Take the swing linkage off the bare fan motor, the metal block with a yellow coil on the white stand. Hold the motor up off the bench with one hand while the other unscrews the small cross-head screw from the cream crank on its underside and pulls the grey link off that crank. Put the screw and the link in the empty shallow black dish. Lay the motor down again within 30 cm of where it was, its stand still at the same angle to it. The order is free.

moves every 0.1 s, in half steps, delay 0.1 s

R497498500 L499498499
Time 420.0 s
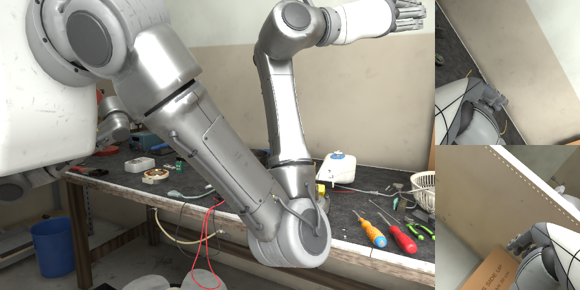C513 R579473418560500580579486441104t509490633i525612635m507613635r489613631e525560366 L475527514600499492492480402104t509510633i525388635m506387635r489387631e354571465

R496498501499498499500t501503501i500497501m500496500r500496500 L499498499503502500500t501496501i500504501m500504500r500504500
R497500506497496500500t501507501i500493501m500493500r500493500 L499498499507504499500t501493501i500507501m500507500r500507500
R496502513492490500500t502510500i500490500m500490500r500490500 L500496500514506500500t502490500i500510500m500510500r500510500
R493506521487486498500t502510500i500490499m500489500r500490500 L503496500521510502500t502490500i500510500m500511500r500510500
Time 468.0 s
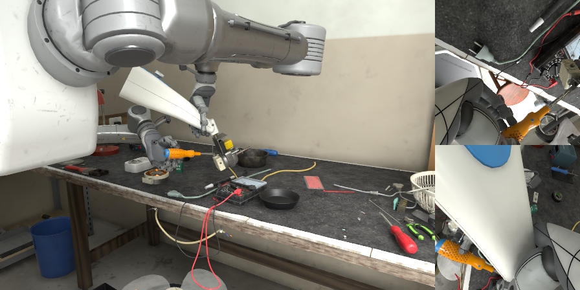C513 R487542491519587454460549577011t517538632i526568634m507562631r489575630e540487423 L469557482563488423498401514018t515469634i525436635m506433635r489436631e351543499

Rt492529487i499492498 L519492468485466496500t493462483
Rt492529487 L520492469485466496500t493462483r500504499
Rt492529487 L522492471486466497500t493462483i498516494
Rt492529488i499493499 L524492471487466496500t493462483e492532463
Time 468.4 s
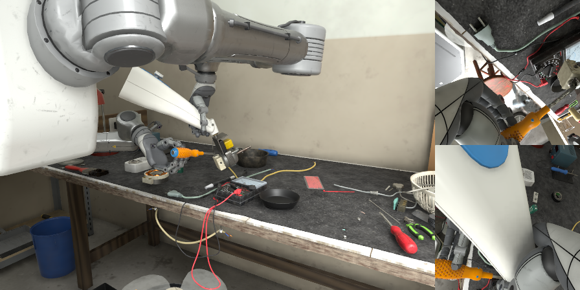C513 R487542491519587454460549577010t517538632i526567634m507561631r489575630e540487423 L474556477581479445490403523018t515469634i525436635m506433634r489436630e346550492

Rt492529488 L526490472487466496500t493462483
R499492499t492529487 L524488476487466496500t493462483i497515494
Rt492529488i498491498 L524488479486468497500t493462483
Rt492529488 L521490482487474496500t493462483
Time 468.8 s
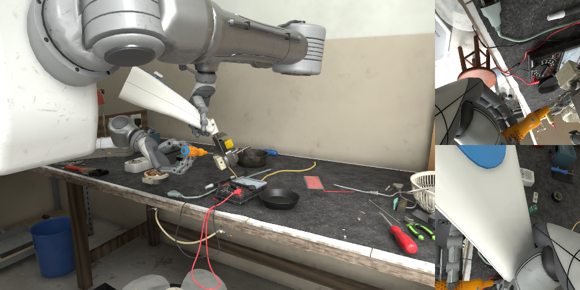C513 R487542491519587455460549577011t517538632i526568634m507561631r489575630e540487423 L479554473591473468481406528018t515469634i526436635m506433634r489436630e344555486

Rt492528488 L520490486490478496500t493462483i498516494
Rt492529487 L517490489492478497500t493462483
Rt492529487 L517490489493480498500t493462483
Rt492528488 L519490488493480498500t493462483
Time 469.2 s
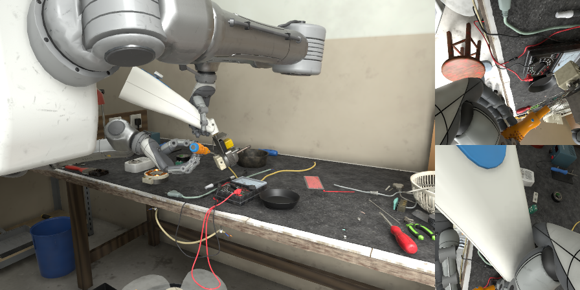C513 R487542492519587455460549577010t517538632i525568634m507561631r489575630e540487423 L483552471594469487474409532018t515469634i526436635m506433634r489436630e346558483

Rt492528488 L520492489492478497500t493462483
Rt492528488 L523490489489476497500t493462483
Rt492528488 L527486490489472497500t493462483
Rt492528488 L528484492489468497500t493461483m500513494
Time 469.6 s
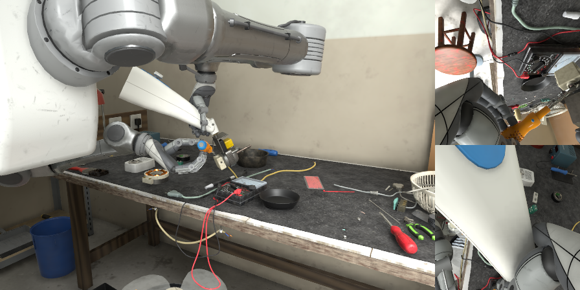C513 R487542492519587455459549577010t517538632i525568634m507561631r489575630e540487423 L488551470594467503468411533018t515469634i526436635m506433634r489436630e350564476

Rt492528488 L530486493489466497500t493461483
Rt492528488 L527486496489470497500t493462483r500503499
Rt492528488r501488496 L523488497490474498500t493462483
Rt492528488 L514492500493482498500t493461483
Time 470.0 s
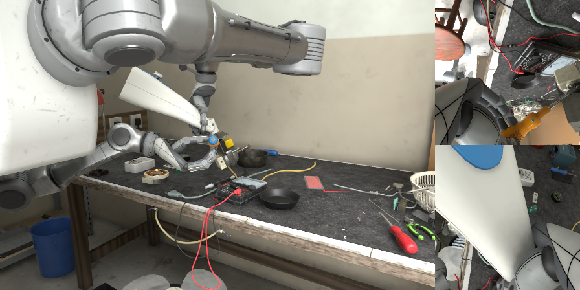C513 R487542492519587455459549577010t517539631i525568634m507561631r489574630e540487423 L494548470591466525459415532018t515469634i526436635m507433634r489436630e360575457

Rt492528488i499490497 Lt493462483
Rt492527488 Lt493462483
Rt492527488 Lt493462483
Rt492527488i499493499 Lt493461483
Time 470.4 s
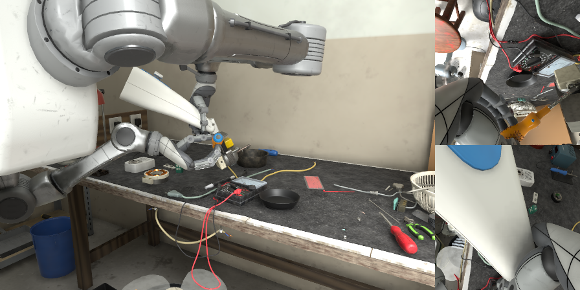C513 R487542492519587455459549577009t517539631i526567633m507561631r490574630e540487423 L495548471588467533457416532018t515469634i526436635m507433634r489436630e364577449

Rt492527488 L492500497504506499500t493461483
Rt492527488 L485502496507514502500t493462483
Rt492527488i498491498 L482502498507518502500t493462483i497516493
R497492500t492527488 L482500498507516502500t493462483
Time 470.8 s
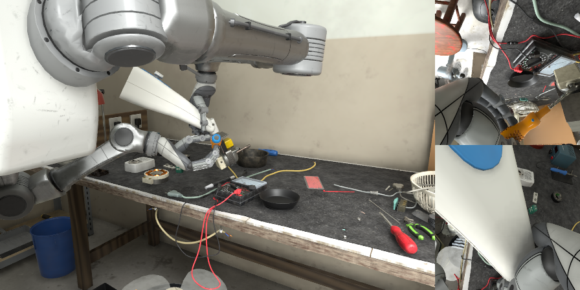C513 R487542491519587455459549577009t517539631i526568634m507561631r490574630e540487423 L494548470590467528458415532018t515469634i526436635m507433634r489435630e361576454

Rt492527488 L484496498506510500500t493462483
Rt492527488i499490497 L490490496t493462483
Rt492527488 L492488494503506500500t493462483
Rt492527488 L486492494506510500500t494462483
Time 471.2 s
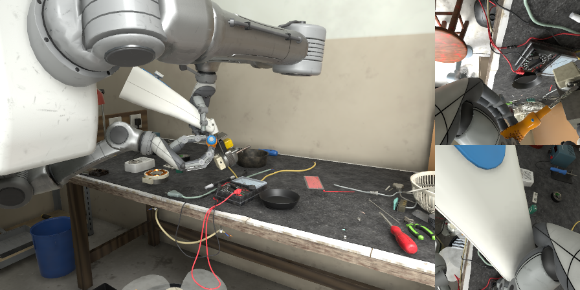C513 R487542492518587455460549578009t517539631i525567634m507561631r490574630e540487423 L491548470592467520462414533018t515469634i526436635m507433635r489435631e357572462

Rt492527488i499492499 L476500498510520502500t494462483
Rt492527488i499493499 L469506502511530503500t494462483
Rt492527488 L463510508514536503500t494462483
Rt492527488i499490498 L462510512514538503500t494462483
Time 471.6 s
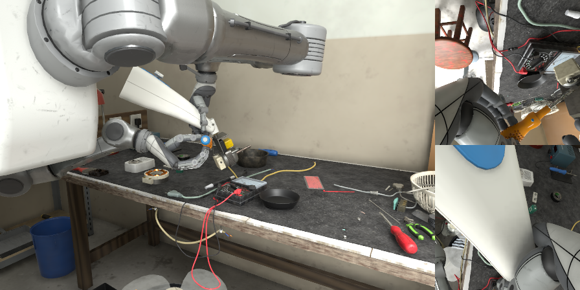C513 R487542491518587455460549578009t517539631i526568634m507561631r490574630e540487423 L487548469594467506467411533018t515469634i526436635m507433635r489435631e351565473

Rt492527488m499496499 L463510516517538503500t494462483
Rt492527488i499490497 L467510518517538503500t494462483
Rt492527488i498490497 L467510518517538503500t494462483
Rt492527488m500495498 L469506519514538503500t494462483
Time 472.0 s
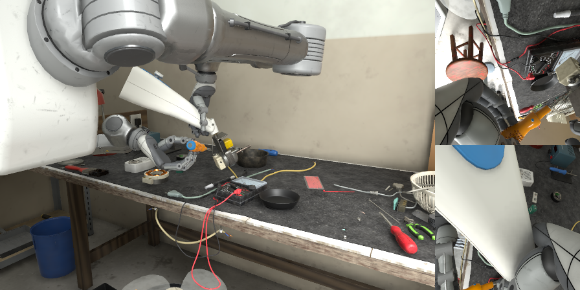C513 R487542492518587455460549578009t517539631i526568634m507562632r490574630e540487423 L480551471593471477478407530018t515469634i526436635m507433635r489435631e343552489

Rt492527488i499492499 L470506521514538503500t494462483
Rt492527488 L473504524516538502500t494462483
Rt492527488i499491498 L476504527516538502500t494462483
Rt492527488 L476504529515538504500t494462483
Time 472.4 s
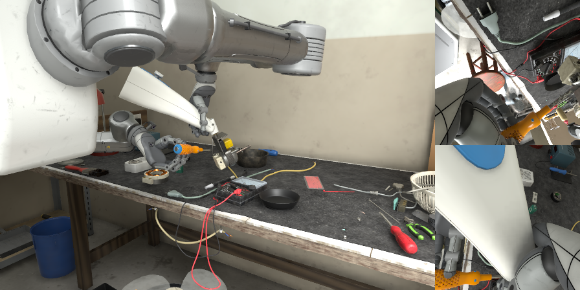C513 R487542492518587455460549578010t517539631i526568634m507561631r490574630e540487423 L473553475584477451488404525018t515469634i526436635m507433635r489435631e343548493

Rt492527488 L478502529515538504500t494462483
Rt492527488 L480502531515538504500t494462483
Rt492527488 L484502532515538504500t494462483
Rt492527488 L485500534517538503500t494462483i496516493m499514493
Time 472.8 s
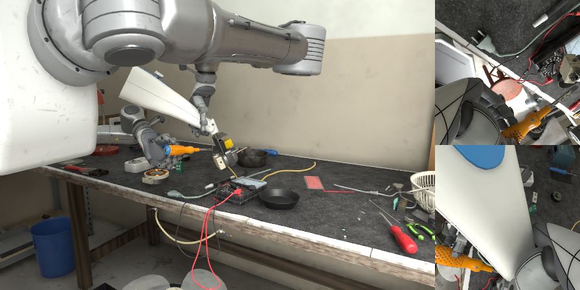C513 R487542492518587455460549578009t517539631i526567634m507561631r490574630e540487423 L468554481568485428496402517018t515469634i526436635m507433635r489435631e348541500

Rt492527488 L488498534517538503500t494462483
Rt492527488 L491498534515538504500t494462483
Rt492527488 L494496534515538504500t494462483i497517493
Rt492527488 L497496534515536504500t494463483
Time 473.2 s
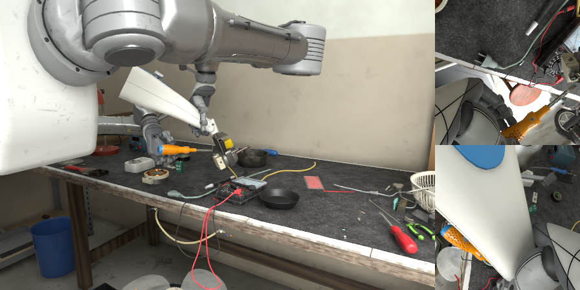C513 R487542492518587455460549578009t517539631i526567634m507561631r490574630e540487423 L464555488546495411502400507018t515469634i525436635m506433635r489435631e358533507

Rt492527488 L500496523511526503500t494463483
Rt492527488 Lt494463484i498518493
Rt492527488 L497498497t494463484
Rt492527488 Lt494463484
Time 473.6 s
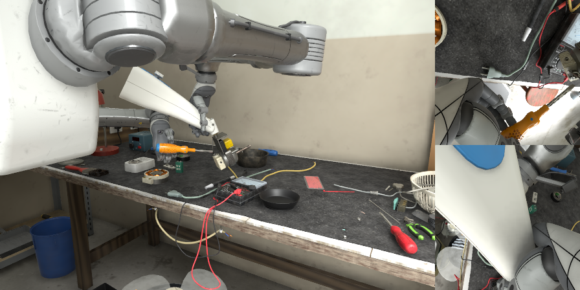C513 R487542492518587454460549578009t517539631i526567634m507561631r490574630e540487423 L463555493529502404504400500018t515468634i524436635m506433635r489435631e367528511

Rt492527488 Lt494463484
Rt492527488 Lt494463484
Rt492527488 L501498496t494463484
Rt492527488 L501500496t494463484
Rt492527488 Lt493463484
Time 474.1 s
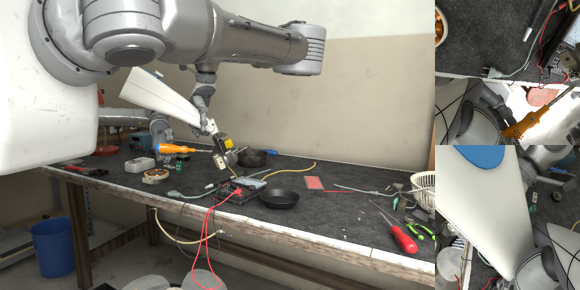C513 R487542492518587454460549578009t517539631i526567634m507561631r490574630e540487423 L463555493529502404504400499018t515468634i524435635m506433635r489435631e366528511

Rt492527488 L500498497t493463484
Rt492527488 Lt493463484
Rt492527488 Lt493463484
Rt492527488 Lt493463484
Rt492527488 L502496493500494500500t493463484
Rt492527488 L504496490497488500500t493463484
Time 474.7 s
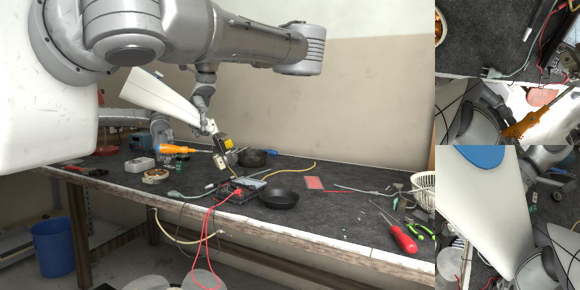C513 R487542492518587454460549578009t517539631i526567634m507561631r490574630e540487423 L463555493530502405504400499018t515468634i524435635m506433635r489435631e367528511

R499492499503502497500t492527488 L507496487493484498500t493463484
Rt492527488 L509494486493482498500t493463484
R499492499503502500500t492527488 L510494485493482498500t493463484
Rt492527488 L509496483493482498500t493463484
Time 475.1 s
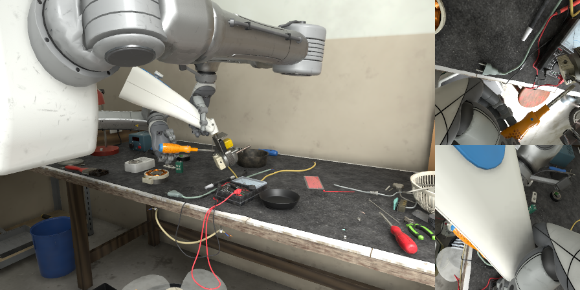C513 R487542492518587454461549578009t517539631i526567634m507561631r490574630e540487423 L466554491540498409503400504018t515468634i524435635m506433635r489435631e363530509

R501492499504502499500t492527488 L509496483492482497500t493463484
Rt492527488 L507494485493480498500t493463484
R499492499503502497500t492527488 L509494486493480498500t493463484
R499492499501502499500t492527488 L509494483493482498500t493463484
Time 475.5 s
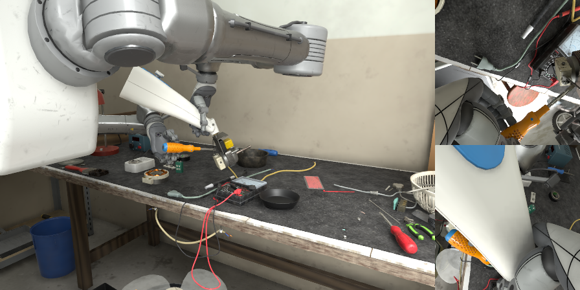C513 R487542492516588455461548579009t517539631i526567634m507561631r490574630e540488423 L468554488552493415501400509018t515468634i524435635m506433635r489435631e359534507

Rt492527488 L509494483493482496500t493463484
R501492499504502499500t492527488 L509494483494482497500t493463484
Rt492527488 L510496485493482498500t493463484
R499490499503502497500t492527488 L510496485493482498500t493463484
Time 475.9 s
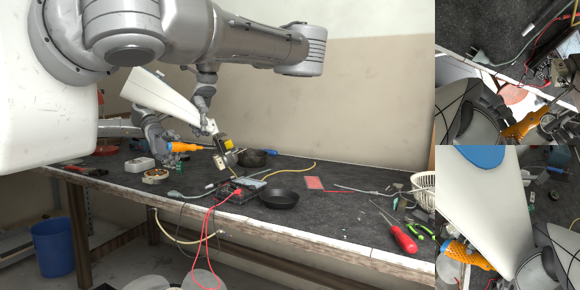C513 R487542492515588455462547579009t517539631i526567634m507561631r490574630e541488423 L470553486563488423498401514018t515468634i524435635m506433635r489435631e355538504

R499490499501502499500t492527488 L509496483492480497500t493463484
Rt492527488 L509494483492480497500t493463484
Rt492527488 L509494483493482498500t493463484
R499492499503502497500t492527488 L510494485493482498500t493463484
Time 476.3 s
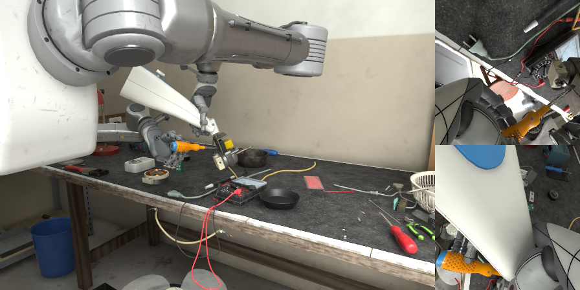C513 R487542492514588454463548580009t517539631i526567634m507561631r490574630e541488423 L473552484572483433494402519018t515468634i524435635m506433635r489435631e351541500

Rt492527488 L509494483493482498500t493463484m500515493
R499492499504502499500t492527488 L509494483493482498500t493463484
R501492499503502500500t492527488 L509494483493482498500t493463484
R501492499t492527488 L510496482493482498500t493463484
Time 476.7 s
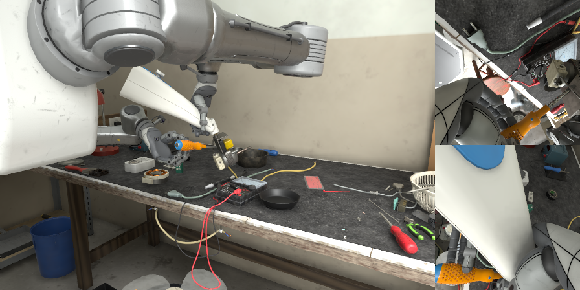C513 R487542492513588455464547580009t517539631i526567634m507561631r490574630e541488422 L475551481580479444491403523018t515469634i525436635m507433635r489435631e348544497

R501492499503502497500t492527488r499489497 L512494483493482498500t493463484i498517493
R499492499503502497500t492527488 L512494483493480498500t493463484
Rt492527488 L510494482492480497500t493463484
R499492499503502500500t492527488 L510496482493482498500t493463483
